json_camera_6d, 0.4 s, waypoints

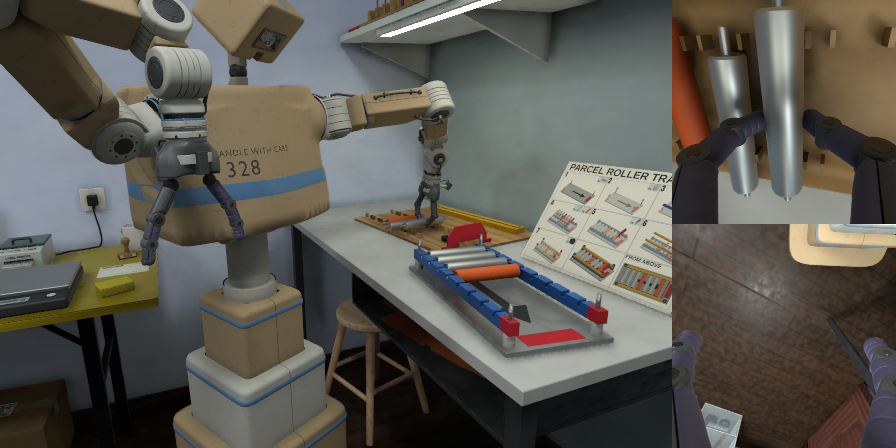R -202 27 667, 3 97 24, 68 -20 71, 126, tips 0 -74 146, 0 74 147. L 304 -11 1581, -8 89 45, 44 44 -79, 25, tips 0 21 146, 0 -21 146. Base. Camera 428, -3 -97 -24
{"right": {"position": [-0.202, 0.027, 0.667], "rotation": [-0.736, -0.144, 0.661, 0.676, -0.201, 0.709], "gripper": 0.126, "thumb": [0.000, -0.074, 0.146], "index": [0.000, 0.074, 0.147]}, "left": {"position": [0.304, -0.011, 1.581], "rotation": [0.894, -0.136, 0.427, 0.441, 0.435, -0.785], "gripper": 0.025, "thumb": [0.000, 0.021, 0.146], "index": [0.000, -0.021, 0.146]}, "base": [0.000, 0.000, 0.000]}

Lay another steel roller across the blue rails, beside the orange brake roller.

{"right": {"position": [-0.202, 0.027, 0.667], "rotation": [-0.736, -0.144, 0.661, 0.676, -0.202, 0.709], "gripper": 0.126, "thumb": [0.000, -0.074, 0.146], "index": [0.000, 0.074, 0.147]}, "left": {"position": [0.303, -0.075, 1.546], "rotation": [0.896, -0.135, 0.423, 0.437, 0.436, -0.787], "gripper": 0.010, "thumb": [0.000, 0.002, 0.138], "index": [0.000, 0.007, 0.134]}, "base": [0.000, 0.000, 0.000]}
